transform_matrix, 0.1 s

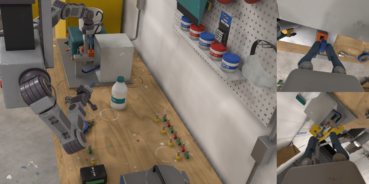R 317 144 220, 47 87 -17, -53 12 -84, 36. L 411 589 264, 14 -1 -99, -1 -100 1, 12. Camera 16 -1242 1176, 32 76 -56, 94 -31 11
right matrix: 0.704 -0.535 0.468 0.317 -0.485 0.120 0.866 0.144 -0.519 -0.837 -0.175 0.220; gripper: 0.036
left matrix: 0.990 -0.006 0.143 0.411 -0.005 -1.000 -0.007 0.589 0.143 0.007 -0.990 0.264; gripper: 0.012

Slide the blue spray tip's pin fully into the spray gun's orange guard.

right matrix: 0.704 -0.534 0.468 0.317 -0.484 0.121 0.867 0.144 -0.520 -0.837 -0.173 0.220
left matrix: 0.990 -0.007 0.144 0.412 -0.006 -1.000 -0.003 0.590 0.144 0.002 -0.990 0.261; gripper: 0.000
